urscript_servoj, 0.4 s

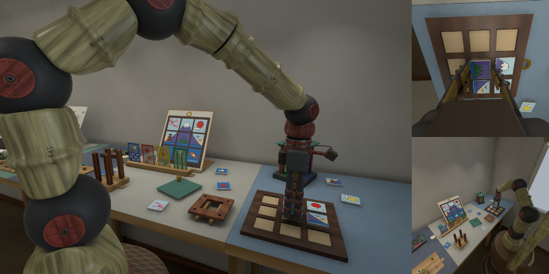R joints 50 -7 54 77 0 55 -133, 375 -411 866, 1 -1 -100, 99 -12 1, 51. Torso joints 69. Base. Camera -219 -323 1210, 93 27 -24, 27 -96 -2
servoj([0.8738, -0.1148, 0.9345, 1.3505, 0.0009, 0.9589, -2.3202])
rq_move(157)
set_torso([0.069])
set_base([0.000, 0.000, 0.0000])

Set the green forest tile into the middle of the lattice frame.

servoj([0.8726, -0.1071, 0.9437, 1.3531, 0.0013, 0.9397, -2.3191])
rq_move(173)
